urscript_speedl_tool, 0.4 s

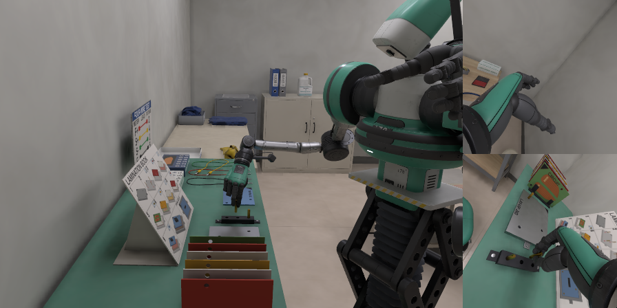R 28 541 1320, -15 99 -2, -22 -5 -97, 2, tips 15 37 124, 24 53 126, 7 55 125, -10 40 62, -21 40 56. L 207 38 484, -93 29 -24, -22 8 97, 96, tips 15 12 123, 21 -106 124, 4 -106 125, -13 -107 122, -28 -104 102. Base. Camera 623, 0 26 96, 100 -2 0

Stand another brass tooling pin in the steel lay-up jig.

speedl(in_tool([-0.036, 0.204, 0.020, 0.00, 0.00, 0.00]), a=5) # right
rq_move(255) # right
set_thumb([-0.002, 0.003, -0.002]) # right
set_index([0.000, 0.000, 0.000]) # right
set_middle([-0.001, -0.003, -0.001]) # right
set_ring([0.000, 0.003, -0.005]) # right
set_little([-0.001, 0.002, -0.004]) # right
speedl(in_tool([0.000, 0.000, 0.000, 0.00, 0.00, 0.00]), a=5) # left
rq_move(0) # left
set_thumb([0.000, 0.000, 0.000]) # left
set_index([0.000, 0.000, 0.000]) # left
set_middle([0.000, 0.000, 0.000]) # left
set_ring([0.000, 0.000, 0.000]) # left
set_little([0.000, 0.000, 0.000]) # left
set_base([0.000, 0.000, 0.000])
